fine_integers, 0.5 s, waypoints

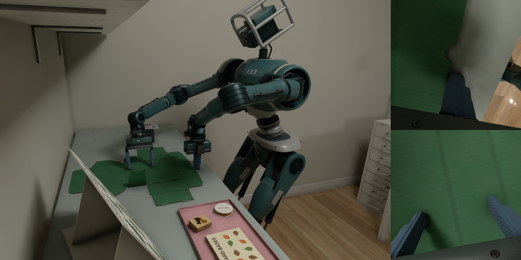R 591 -32 18, 2 40 -92, 100 -5 0, 90. L 359 57 12, 0 1 -100, -100 4 0, 0. Base. Camera 769 1066 532, -35 -89 -30, -93 36 2
59058,-3164,1761,-20513,-19491,-4278,8994,35948,5727,1216,-21786,22568,135,0,0,0,0

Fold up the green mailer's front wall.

58985,-3192,493,-20573,-19558,-4269,9000,37425,5704,1119,-21758,22535,152,123,73,20,-5
